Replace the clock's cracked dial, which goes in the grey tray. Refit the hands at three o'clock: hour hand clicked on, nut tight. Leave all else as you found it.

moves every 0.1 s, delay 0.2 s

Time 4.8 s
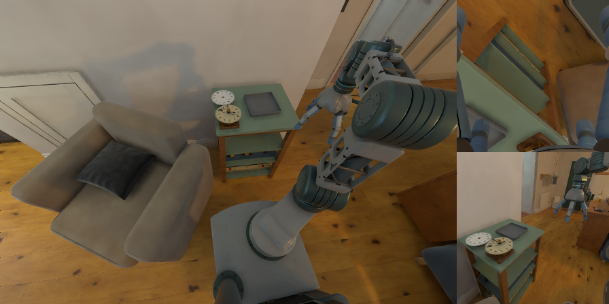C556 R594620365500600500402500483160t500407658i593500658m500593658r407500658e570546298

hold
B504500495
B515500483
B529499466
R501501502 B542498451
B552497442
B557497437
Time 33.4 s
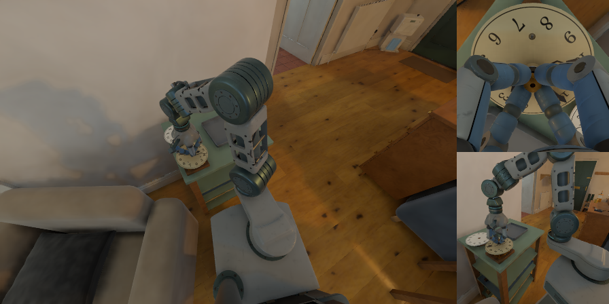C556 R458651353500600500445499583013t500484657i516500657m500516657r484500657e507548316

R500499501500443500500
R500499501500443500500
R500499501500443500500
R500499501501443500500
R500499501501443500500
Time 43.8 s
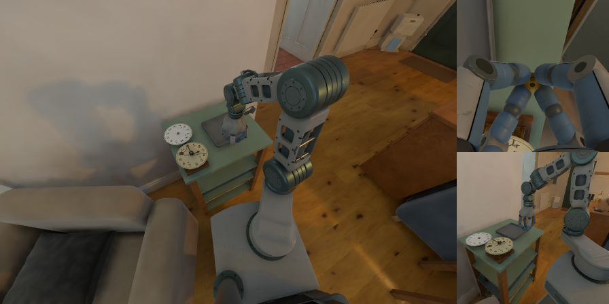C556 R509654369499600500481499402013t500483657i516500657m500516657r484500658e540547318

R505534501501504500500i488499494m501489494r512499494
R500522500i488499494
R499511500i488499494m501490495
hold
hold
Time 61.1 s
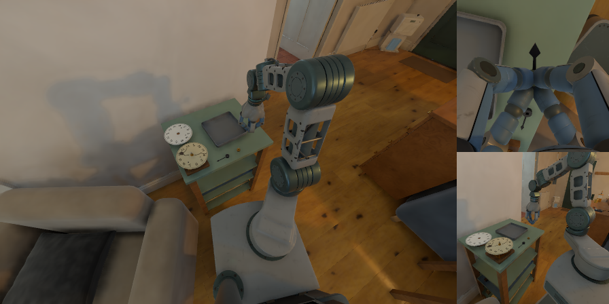C556 R530651386500600500501500400005t500490654i512500655m500513654r488500654e547549326

R509536504e507514519
R503525501
R499512500
Rt500519487i468500476m500470477r529500478
R499500500t500514491i475500483m500477484r522500485
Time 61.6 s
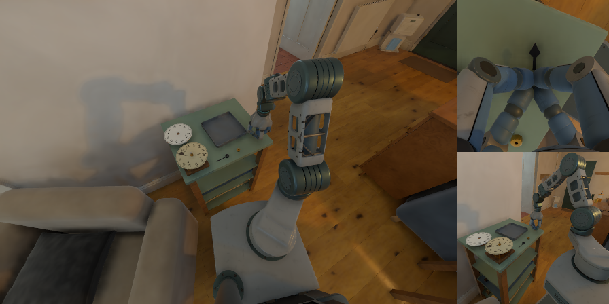C556 R541670390500600499506499400005t500490654i512500655m500513654r488500654e551557338

Ri476500484m500477485
hold
hold
R500501500
R500503500
R500504500
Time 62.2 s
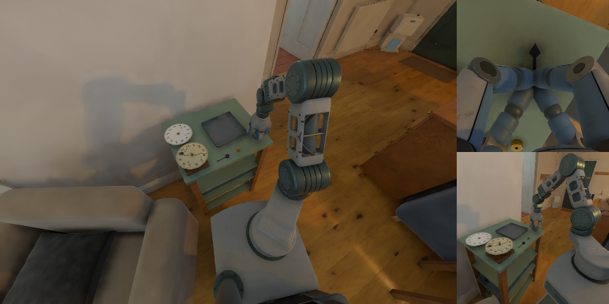C556 R541671390500600500505500400005t500490654i512500655m500513654r488500654e551557339

R500504500
R500504500
R500505500
R500500500t500518489i471500479m500472480r527500481
hold
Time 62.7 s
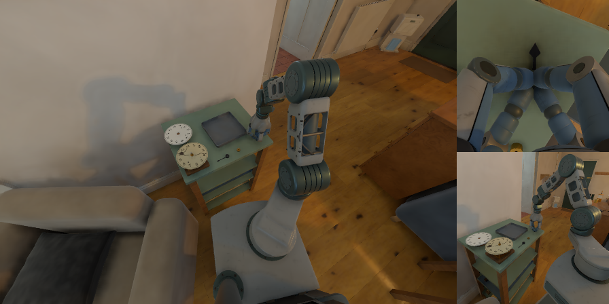C556 R541673391500600500505500400005t500490654i512500655m500513654r488500654e551557340

hold
Rt500518488r527500480
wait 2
Rt500516489i473500480m500474481r525500481
Rt500506495i485500490m500486491r513500491
Rt500491501i505500500m500504500r494500500
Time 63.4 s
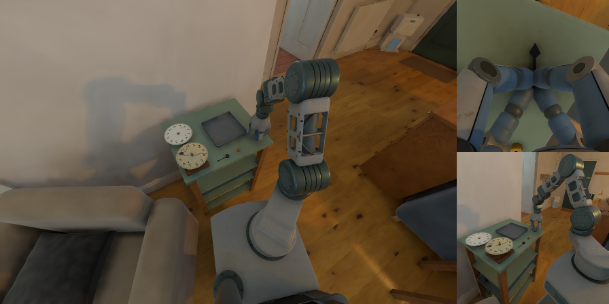C556 R541673390500600500505500400005t500490654i512500655m500513654r488500654e551557339

Rt500483503i515500503m500514503r485500503
Ri517500503m500516504r483500504
Rr488500504
Rt500497501i506500501m500505501
Ri501500500
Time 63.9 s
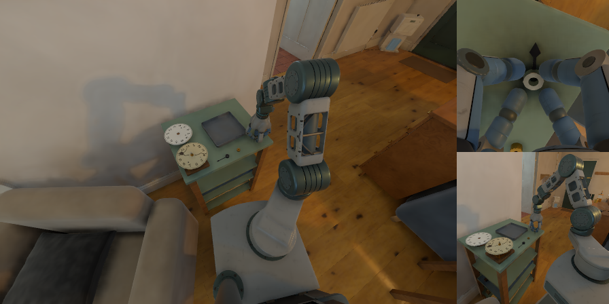C556 R541673390500600500505500400032t500474657i525500657m500525657r475500656e551557339

hold
R500499500
R500496500t500490500i509500500m500510500r491500500
R500490500t500478500i521500500m500522500r479500499
R497482498t500468500i532500500m500532500r468500499
R490473495500501500500t500464500i537500500m500537500r462500500
R479469490500502500500t500463500i540500500m500539500r460500500
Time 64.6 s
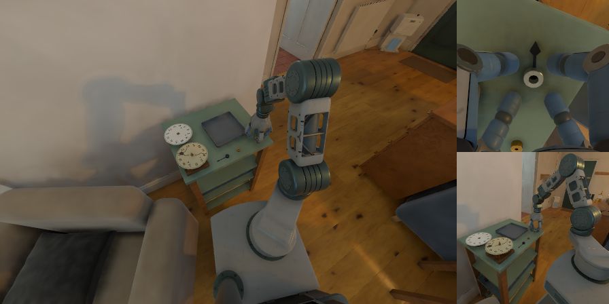C556 R541671390500600500505500400054t500463658i535500657m500536658r465500658e551557338

R466470484500503500500t500467500i532500501m500532501r468500501
R456476479500504500500i525500499m500525499r475500499
R450482477499505500500t500489499
R448486477499505500500
R447489477499505500500
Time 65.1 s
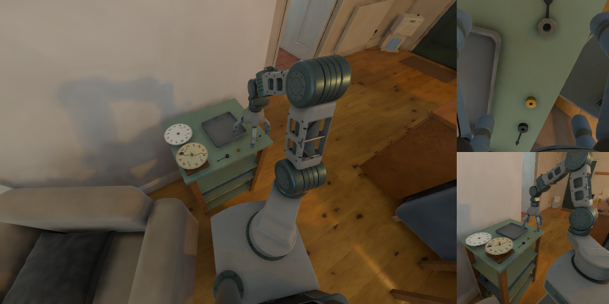C556 R527656384500600501501501400158t500410658i587500659m500587659r413500659e547550327

R447492476499505500500
R447494476500506500500
R447495476500506500500
R447496475499505501500
R447497475499505501500
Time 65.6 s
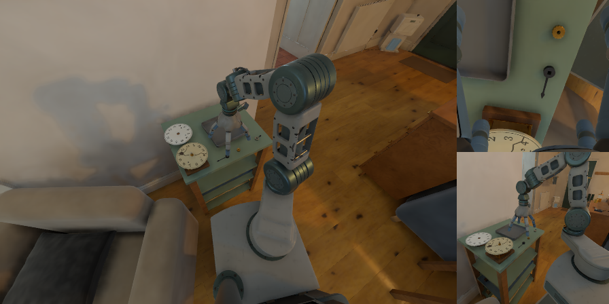C556 R499651371500600501491501400160t500406658i593500657m500594657r406500658e536548321

R447498476500505500500
R448498477500505500500
R452499478500504501500
R461500482500503501500
R472500487
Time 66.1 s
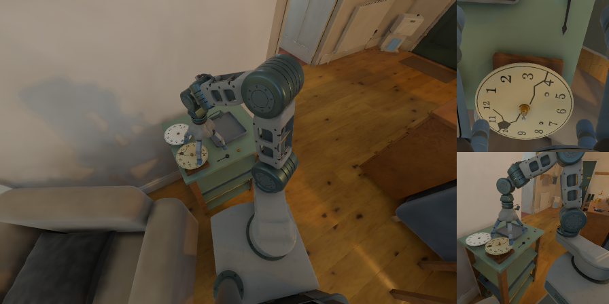C556 R471649359501600500481501402160t500406658i594500657m500594657r406500658e521549320

R483500492
R493499497
hold
R500500500
hold
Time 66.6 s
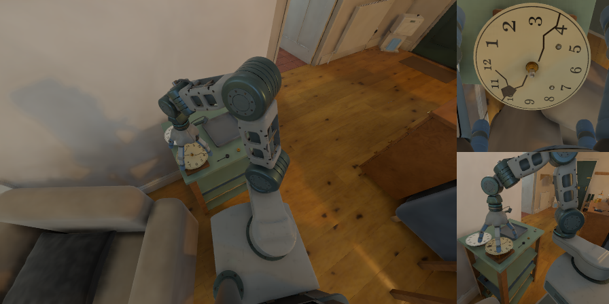C556 R458649352500600501478501402160t500406658i593500657m500594657r406500658e513550320

R500503500
R500508501499501500500
R500513501
R500519501
R501521501
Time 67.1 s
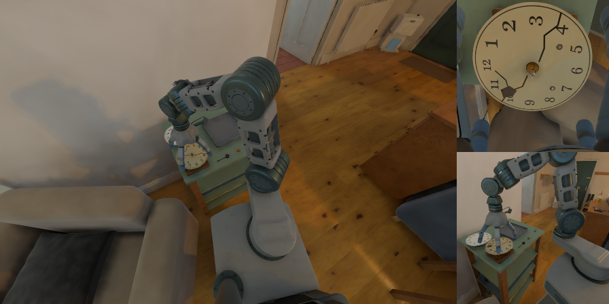C556 R458651352500600500478500403160t500406658i593500657m500594657r406500658e512550321

R500517501
R500511500
hold
hold
hold
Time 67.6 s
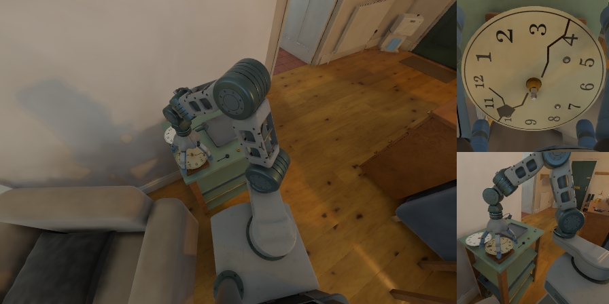C556 R458659353500600499477499403160t500406658i593500657m500594657r406500658e508552323

Rt500505500i495500500m500495500r505500500
hold
Ri495500500m500495500
Rt500504500i495500500m500495500r504500500
Rt500504500i495500500m500495500r504500500
Rt500504500i495500500m500496500r504500500
Rt500504500i495500500m500496500r504500500
Rt500504500i495500500m500496500r504500500
Rt500504500i501500500m500499500r504500500
Rt500501500i496500501m500497501r503500501
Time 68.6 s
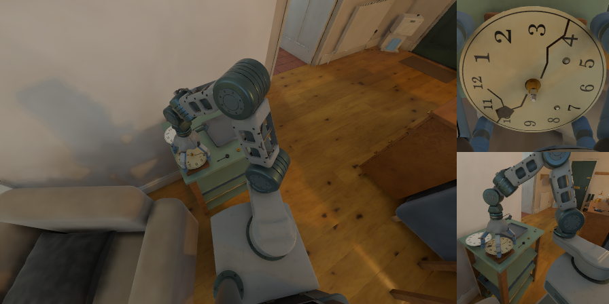C556 R458660353500600500477500403148t500417658i583500657m500583658r416500658e508552323

Rt500504501i490500502m500491502r508500502
Rt500507502i484500503m500485503r513500503
Rt500508502
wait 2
R500494500
R500486500
R501475501
R503467504
R510467514
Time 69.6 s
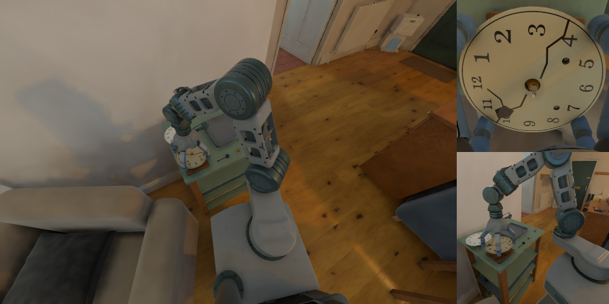C556 R458657353500600500477500403145t500418658i581500658m500582658r418500658e509551322

R517472525
R525482538
R531491546
R535499550
R535504551
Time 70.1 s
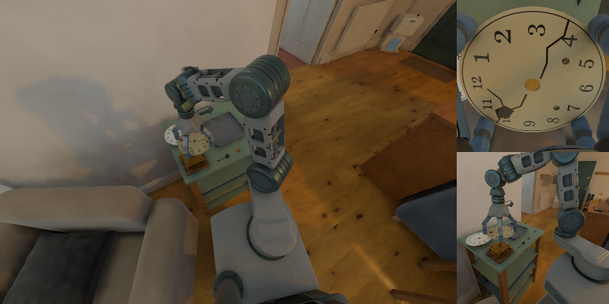C556 R464642363500600500477500403145t500418658i581500658m500582658r418500658e517549322

R534508550501501500500
R533513549
R532520547
R530528544
R524539536
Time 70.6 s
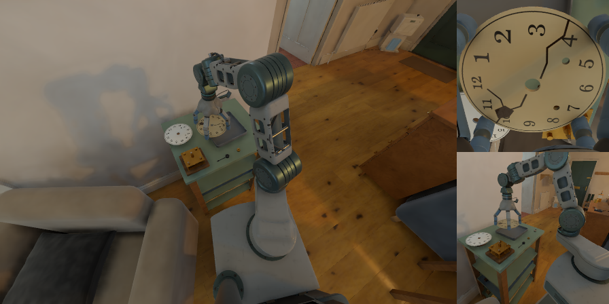C556 R483645389500600499477499403145t500418658i581500658m500582658r418500658e521554335

R518546527
R510545515
R504538506
R500526500
R499516499t500506501i490500502m500490502r510500502
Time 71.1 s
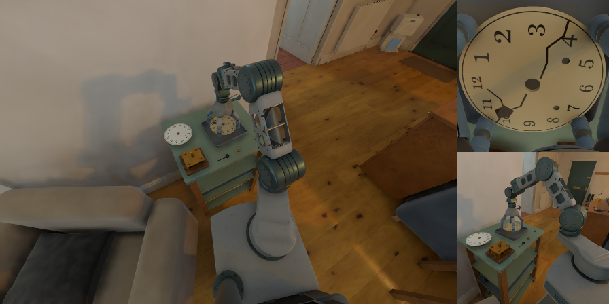C556 R494665406500600499477499403144t500418658i581500658m500582658r418500658e522565350

R499507499t500502501i497500501m500497501r503500501
Rt500499500i501500500m500501500r499500500
Rt500497500i503500500m500503500r497500500
R500501500t500495500i505500500m500505500r495500500
Rt500489500i512500500m500511500r490500500
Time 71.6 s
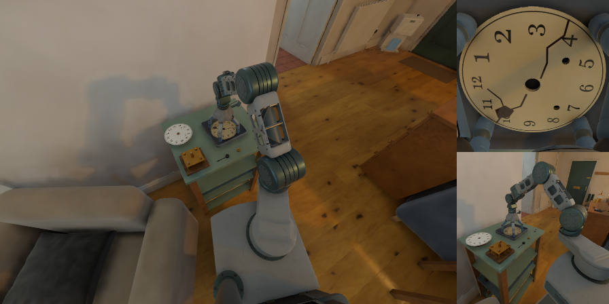C556 R494673407500600500476500403146t500417658i582500658m500583658r417500658e520567353

R500501500t500489499i513500499m500512499r489500499
Rt500491498i511500498m500510498r491500498
Rt500495498i507500498m500506498r494500498
Rt500501500r501500500
Rt500503501i501500499m500499500
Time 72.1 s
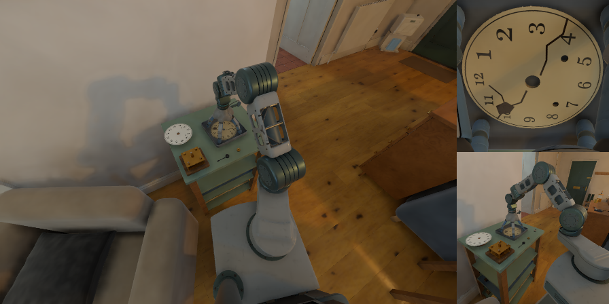C556 R494673407500600500477500403160t500405657i595500657m500595657r405500657e520568353

Ri496500501m500497501
Rt500502501i495500501m500496501r502500501
R500499500
R500492500t500502501i497500501
R499484500r501500500
R496472499
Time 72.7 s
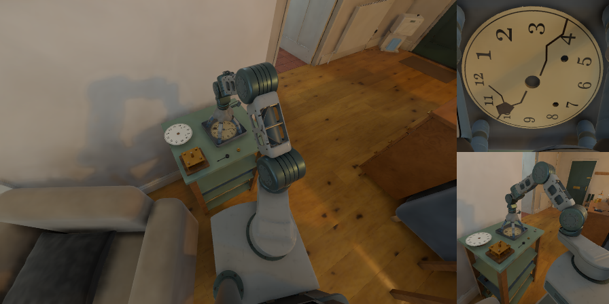C556 R494673406500600500476500403160t500406657i595500657m500595657r406500657e520567353

R490465498t500500499
R477467495
R465476492
R452487489t500499500
R445495487
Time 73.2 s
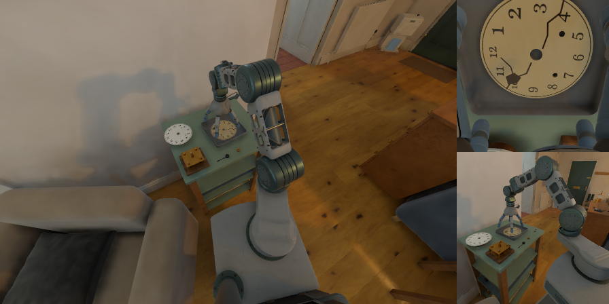C556 R489659406500600500476500403160t500407657i593500658m500593657r407500657e520563348

R442499486
R442500486
R443501486
R443501487
R447500488
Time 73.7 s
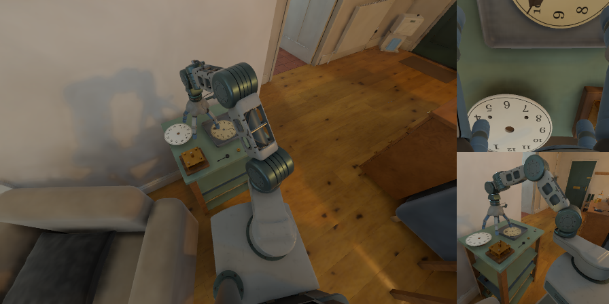C556 R461656399500600500476500403160t500406657i593500658m500594657r407500657e503565346

R453500489
R465500492
R477500495
R490500498
R497500499
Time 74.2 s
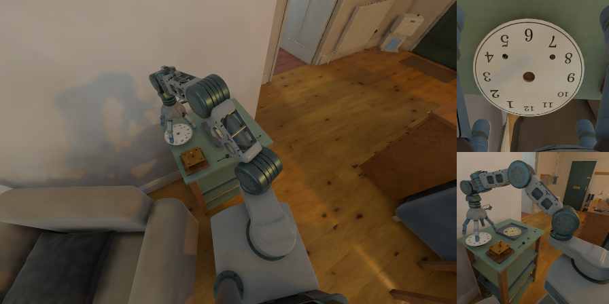C556 R435656393500600500476500403160t500406657i593500658m500594657r407500657e486573344

hold
hold
R500505500
R500512500
R500520500
R500524500
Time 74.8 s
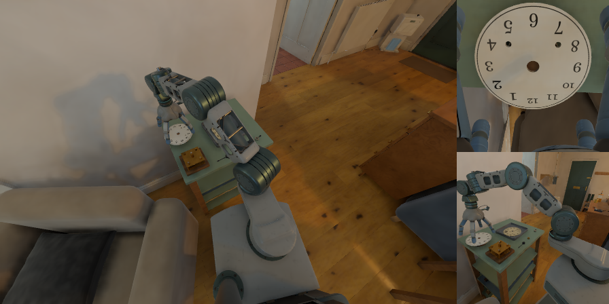C556 R433657392500600500476500403160t500406657i593500658m500594657r407500657e484574344

R500520500
R500513500
R501506500
hold
hold
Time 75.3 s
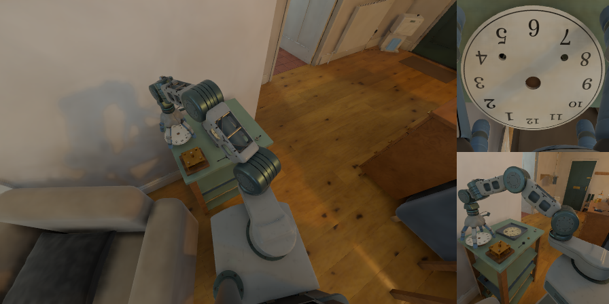C556 R433666392500600500477500403160t500406657i593500658m500594657r407500657e482577346

Rt500505500i495500500m500495500r505500500
hold
Rt500505500m500495500r505500500
Rt500505500i496500500m500495500r505500500
Rt500505500i496500500m500495500r505500500
Rt500505500i496500500m500495500r504500500
Rt500504500i496500500m500496500r504500500
Rt500505500i496500500m500501500r504500500
Rt500499500i496500500m500501500r499500500
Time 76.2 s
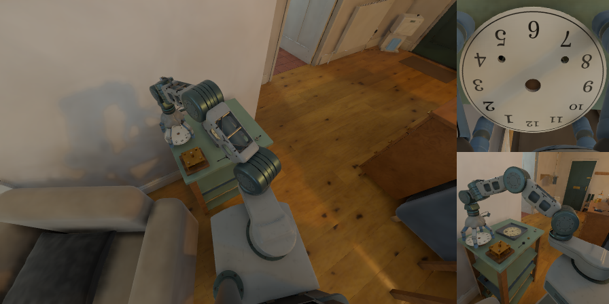C556 R433667392500600500476500403148t500417657i584500658m500584657r416500658e482577346

Rt500503501i497500501m500494501r504500501
Rt500506501i491500502m500488502r511500502
Rt500510502i488500503m500484503r517500503
Ri487500503r515500503
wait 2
R500493500
R500484499500502500500
R503471496500511500500
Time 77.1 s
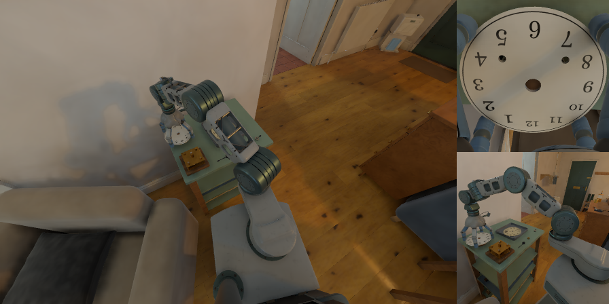C556 R433667392500600500476500403145t500419658i582500658m500583658r418500658e482577346

R507461490500522500500
R514458478500535500500
R521462465500545500500e528464474
R528472457499551500500
R531481453499553500500
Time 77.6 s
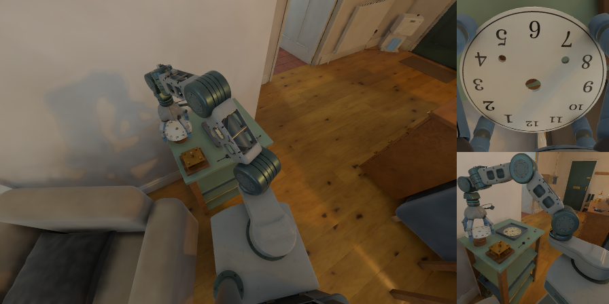C556 R437650385500600501441500419145t500419658i582500658m500583658r418500658e487567340

R532490450499554500500
R532497449499552500500
R529507455498544500500
R523516464498533499500
R513520479498519499500
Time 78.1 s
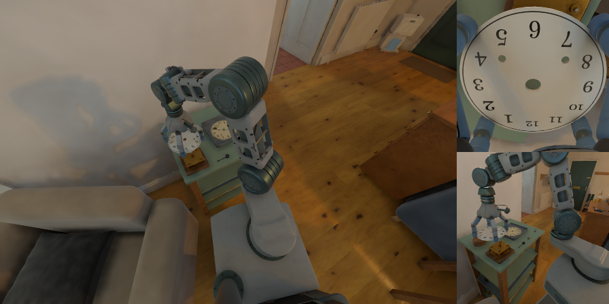C556 R453643361499600502400499502145t500419658i582500658m500583658r418500658e506551322

R506519491499508500500
R502512498
hold
R500500500
hold
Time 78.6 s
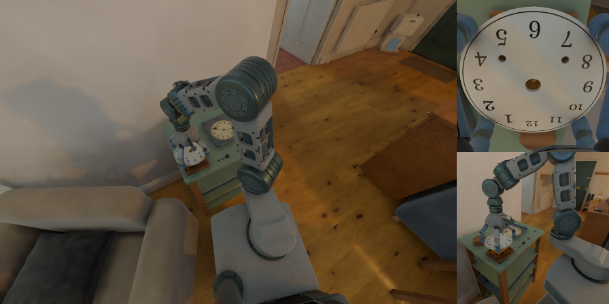C556 R458651352499600500404499527145t500419658i582500658m500583658r418500658e510549318

Ri488499502r514499502
R498500499i488499502m499486502r514499502
R497500498500500499500i488499502m499486502r514499502
R497500498i488499502m499486502r514499502
Ri488499502m499486503r514499503
Ri488499502m499486503r514499503
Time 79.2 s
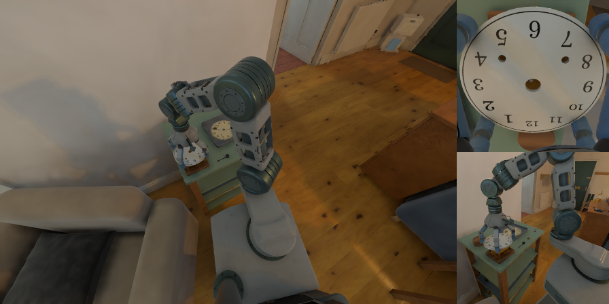C556 R457651352500600500404500527145t500419658i582500658m500582658r418500658e509549318

Ri488498502m499486503r514498503
R500500500i488498502m499486502r514498502
R500502499i488498502m499486502r514498502
R501504499i488498502m499486502r514498502
R501505499i488498502m499487502r514498502
R500506500i488498502m499487502r514498502
R500506500i488498502m499486503r514498503
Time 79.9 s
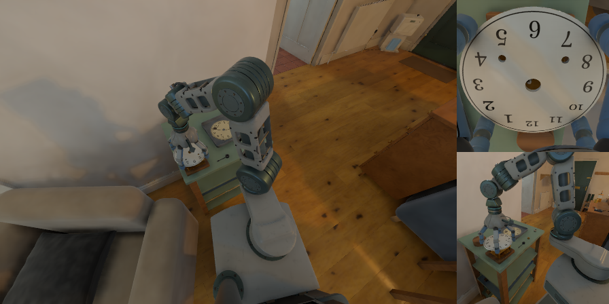C556 R457653352500600500404500527145t500419658i582500658m500582658r418500658e508549319

R500505500i488498502m499486503r514498503
R500505500i488498502m499486503r514498503
R500505500i488498502m499486502r514498502
R500505500i488498502m499487502r514498502
R500499500i488498502m499487502r514498502
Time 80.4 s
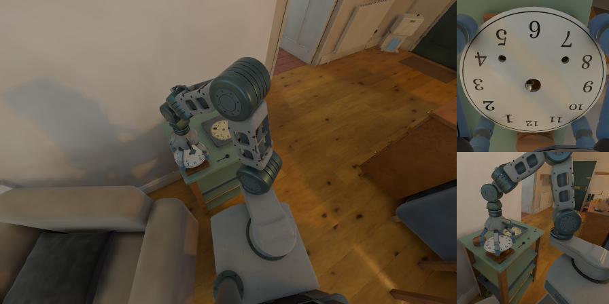C556 R457656352500600500404500527145t500419658i582500658m500583658r418500658e507550319

R500499500i488498502m499487502r514498502
Ri488498502m499487502r514498502
Ri488498502m499487502r514498502
Rt500509502i488498502m499487503r514498503
Ri488498502m499487503r514498503
